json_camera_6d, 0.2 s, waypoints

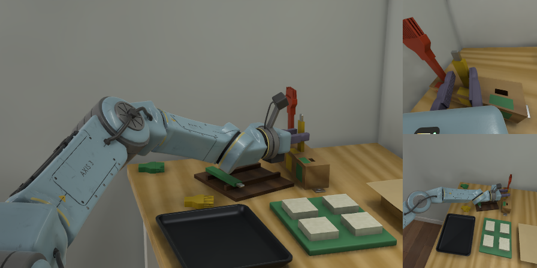R 213 5 1420, 82 -12 55, 56 23 -79, 28. Camera 528, -1 -95 -31
{"arm": {"position": [0.213, 0.005, 1.420], "rotation": [0.032, -0.966, -0.256, 0.565, 0.229, -0.793], "gripper": 0.028}}

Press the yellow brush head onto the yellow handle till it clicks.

{"arm": {"position": [0.215, 0.006, 1.418], "rotation": [0.034, -0.967, -0.254, 0.570, 0.228, -0.790], "gripper": 0.029}}
